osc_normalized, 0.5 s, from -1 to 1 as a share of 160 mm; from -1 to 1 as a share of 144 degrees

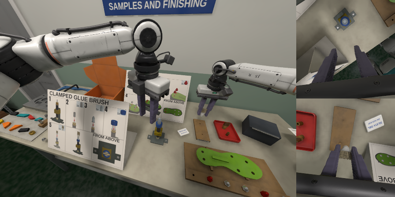R 591 -244 113, 0 0 -100, 10 99 0, 27. L 418 46 232, 0 0 -100, -61 -80 0, 44. Base. Camera 156 11 511, 80 10 -60, 13 -99 0

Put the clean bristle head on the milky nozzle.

[-0.355, 0.696, 0.357, 0.001, 0.002, -0.004, 1.00, -0.510, 0.496, 0.412, 0.000, 0.000, 0.000, 0.31, 0.000, 0.000, 0.000]
